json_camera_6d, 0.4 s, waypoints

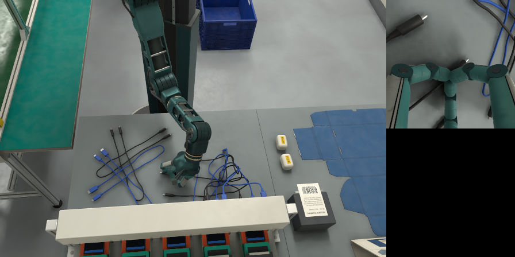R -86 169 1160, -56 40 72, -36 -91 23, 2, tips 0 -9 136, 6 4 133, -9 5 135. Base. Camera 1086, 4 -52 -85
{"arm": {"position": [-0.086, 0.169, 1.160], "rotation": [-0.746, 0.129, -0.654, -0.355, -0.907, 0.226], "gripper": 0.002, "thumb": [0.000, -0.009, 0.136], "index": [0.006, 0.004, 0.133], "middle": [-0.009, 0.005, 0.135]}, "base": [0.000, 0.000, 0.000]}

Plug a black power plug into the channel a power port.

{"arm": {"position": [-0.086, 0.129, 1.132], "rotation": [-0.741, 0.118, -0.661, -0.375, -0.890, 0.261], "gripper": 0.000, "thumb": [0.000, -0.003, 0.133], "index": [0.003, 0.002, 0.131], "middle": [-0.002, 0.001, 0.130]}, "base": [0.000, 0.000, 0.000]}
